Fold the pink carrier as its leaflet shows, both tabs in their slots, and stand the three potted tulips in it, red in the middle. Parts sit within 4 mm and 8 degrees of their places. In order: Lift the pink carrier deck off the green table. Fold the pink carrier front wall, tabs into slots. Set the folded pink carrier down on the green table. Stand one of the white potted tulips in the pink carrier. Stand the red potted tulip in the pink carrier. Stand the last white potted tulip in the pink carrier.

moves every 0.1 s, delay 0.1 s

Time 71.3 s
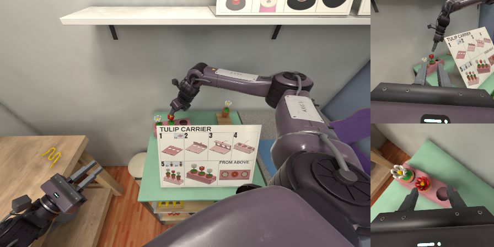C547 R492628395469589534574500567063e578556332 L427608303556501583580524445021e381567178 E468547

R551499514500510500500
R550498514500510500500
R550498514500510500500e518495489
R550498514500510500500
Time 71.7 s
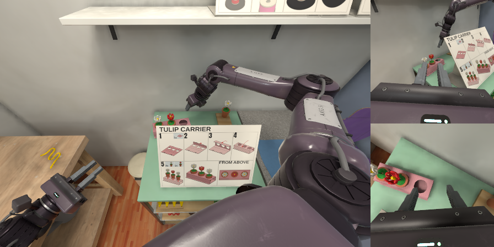C547 R514628402475589538583500555063e588554325 L427608303556501583580524445021e381567178 E468547

R550498515501511500500
R550499514501511500500
R550498514500510500500
R550498514500510500500
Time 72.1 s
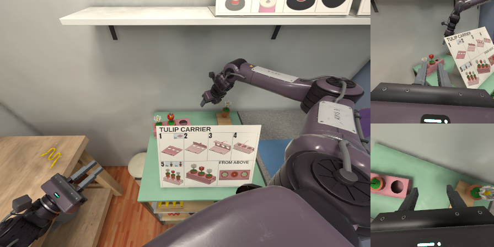C547 R536628409481589542591500541063e595554320 L427608303556501583580524445021e381567178 E468547

R550498513501510500500
R548498512501509500500
R543498511500509500500
R535498510500508500500
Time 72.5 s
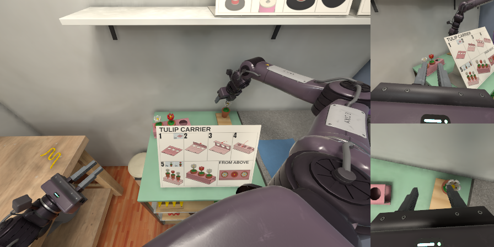C547 R558627415487588545596500527063e598554317 L427608304556501583580524445021e381567178 E468547

R523498506500505500500
R510498502
hold
R499499498501500499500
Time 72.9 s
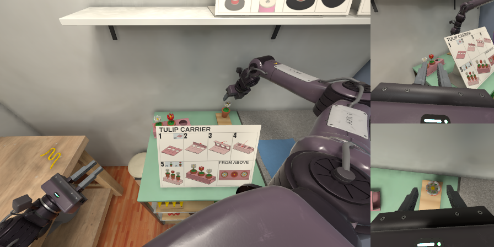C547 R566627418490589545598501521063e598554317 L427608304556501583580524445021e381567178 E468547

hold
hold
R500512500500500500511
R500526501
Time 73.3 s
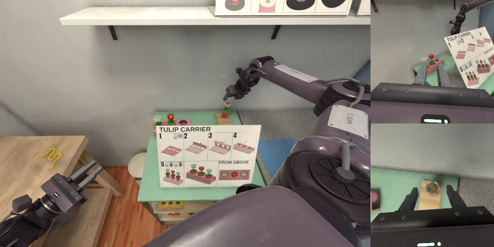C547 R566628418490588546598500521063e598554317 L427608304556501583580524445021e381567178 E468547

R499535501
R498538501
R499535501
R499528501
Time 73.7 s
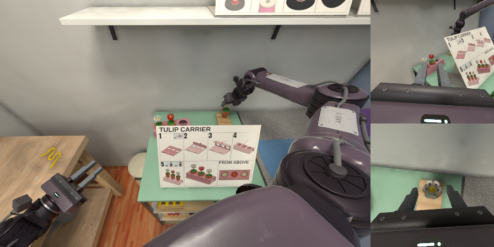C547 R566644419490589545598500521074e594558320 L427608304556501583580524445021e381567178 E468547

R500520500e491504507
R500513499
R500505499
R499501498
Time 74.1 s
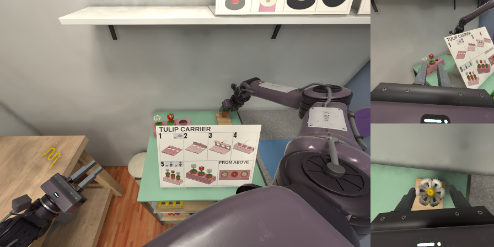C547 R566652420490588546598500521074e592559322 L427608303556501583580524445021e381567178 E468547

hold
hold
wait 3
R499498498
hold
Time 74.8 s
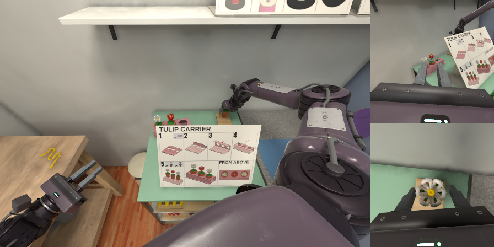C547 R566652420490588546598500521074e592560322 L427608304556501583580524445021e381567178 E468547

hold
hold
R500499499500500500470
hold
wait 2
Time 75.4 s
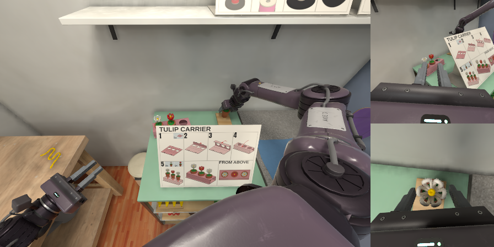C547 R566652420490588546598500521066e592560322 L427608304556501583580524445021e381567178 E468547

hold
hold
hold
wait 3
R500486498
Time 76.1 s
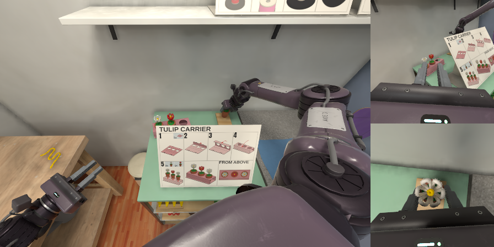C547 R565652420490588546598500521053e592560322 L427608304556501583580524445021e381567178 E468547

R498474498
R490467496500499500500 L500499498
R481468492500496500500
R467478488500493500500
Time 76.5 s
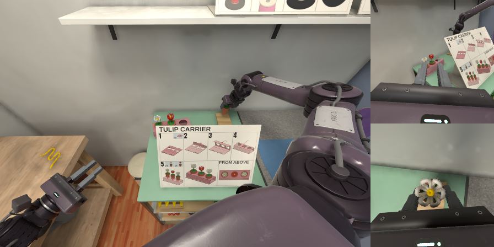C547 R561640418489588545597500524053e595556320 L427608303556501583580524445021e380567178 E468547

R456490484500492500500
R450495483500491501500
R450496483500490500500
R451497482500490500500
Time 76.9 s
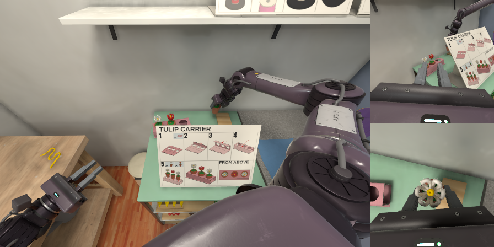C547 R541637412483588543593500537053e593556321 L427608304556501583580524445021e381567178 E468547

R451497482500490500500
R451497482500490500500
R451496482500490501500e482499513
R451496482500490501500
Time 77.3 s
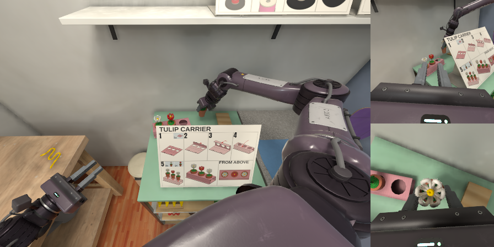C547 R519637404476588540586500551053e588557325 L427608304556501583580524445021e381567178 E468547

R452497483500490500500
R457499484500491500500
R463499486501492500500
R474503490501495500500
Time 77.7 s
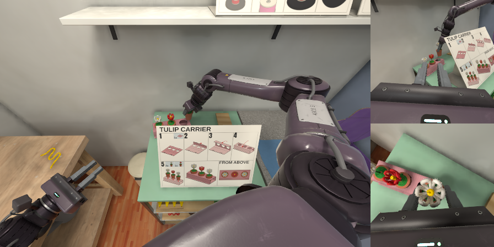C547 R500637398471588537578500562053e580557330 L427608303556501583580524445021e381567178 E468547

R485506494500497501500
R494504497
hold
hold
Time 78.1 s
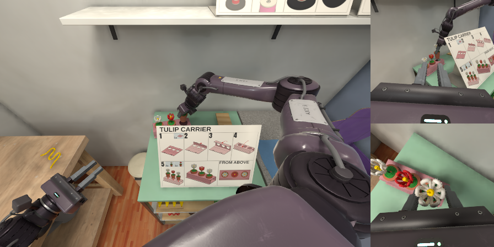C547 R496639396469588536577500564053e578559331 L427608303556501583580524445021e381567178 E468547

hold
hold
hold
R501499499
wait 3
R501508499
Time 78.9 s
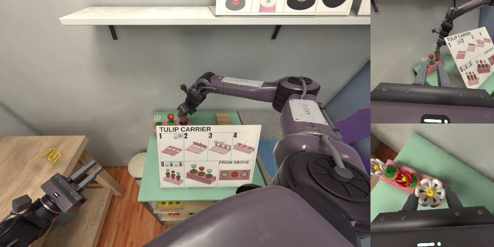C547 R496639397469588536577500564053e578559331 L427608303556501583580524445021e381567178 E468547

R501518499
R501522499
R501522499
R501521498
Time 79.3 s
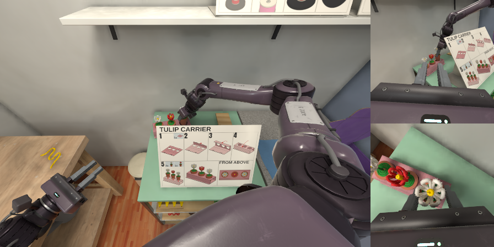C547 R496648397469588536577500564053e576562331 L427608303556501583580524445021e381567178 E468547

R501518498
R500513499
R500508499
R501503499
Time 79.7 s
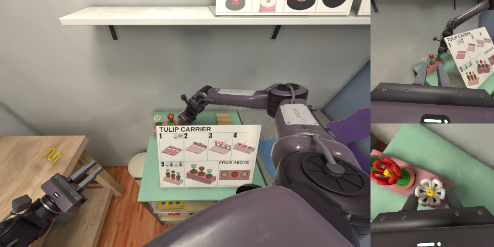C547 R496655397469588536577500564053e575564332 L427608303556501583580524445021e381567178 E468547

hold
hold
R500500499500500499510 L501499499501500500538
hold
R501500499500500500500 L500500499
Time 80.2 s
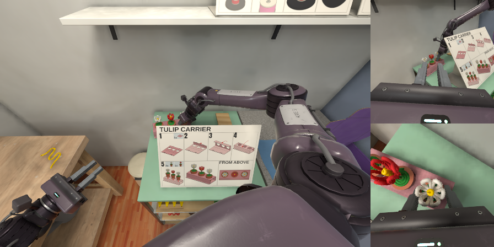C547 R496655397470588536577500564053e574565332 L427608304556500583580524446021e381567178 E468547

hold
hold
hold
hold
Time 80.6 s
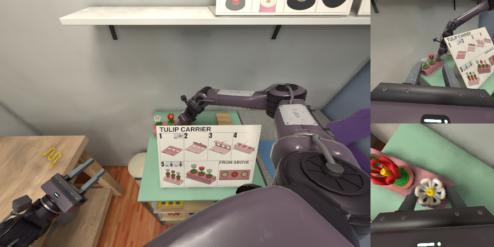C547 R496655397470588536577500564063e575565332 L427608303556500583580524446059e381567178 E468547

hold
R500499499
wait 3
R501492498
R501480498
R502469498e505486500
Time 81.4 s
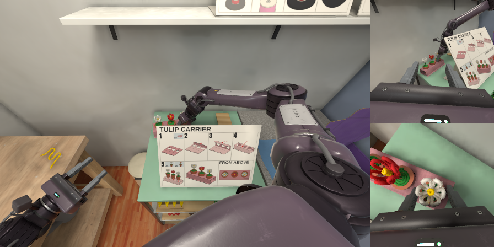C547 R496653396470588536577500564063e576563331 L427608303556500583580524446059e381567178 E468547

R503462497
R503459495
R503459493
R504458489
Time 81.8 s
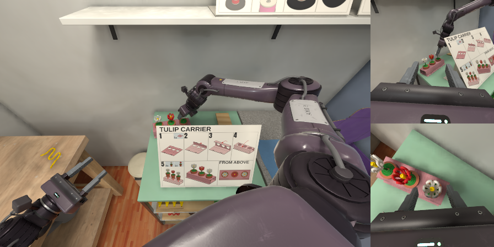C547 R497636395470588536577500564063e580557330 L427608303556500583580524446059e381567178 E468547

R506458483
R507461480
R507465479
R506471481
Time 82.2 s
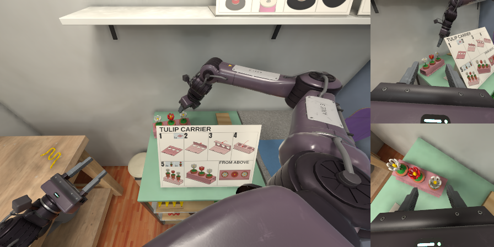C547 R500619388470588536577500564063e586552327 L427608303556500583580524446059e381567178 E468547

R505479485
R503487491
hold
hold
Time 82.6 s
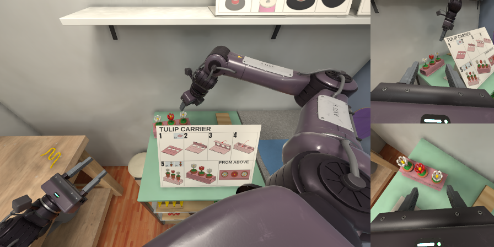C547 R501611383470588536577500564063e588551325 L427608304556500583580524446059e381567179 E468547

hold
hold
R501499498
hold
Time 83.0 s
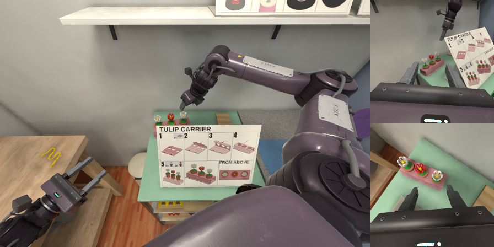C547 R501611383470588536577500564063e589551325 L427608304556500583580524446059e381567178 E468547

L500499498
hold
L500499498
hold
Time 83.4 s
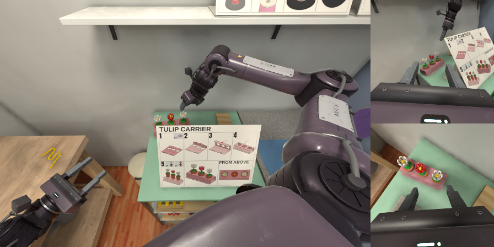C547 R501611383470588536577500564063e589551325 L427608303556500583580524446059e381567178 E468547

hold
hold
hold
hold
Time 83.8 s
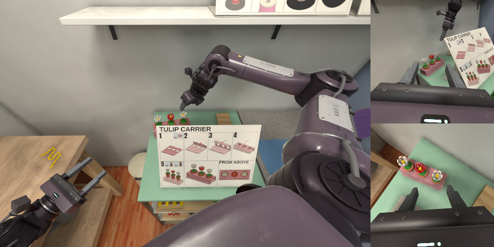C547 R501611383470588536577500564063e589551325 L427608303556500583580524446059e381567178 E468547

hold
hold
hold
hold
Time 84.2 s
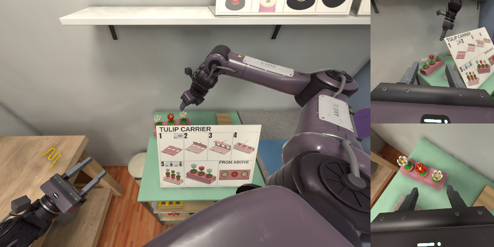C547 R501611383470588536577500564063e589551325 L427608303556500583580524446059e381567178 E468547

done
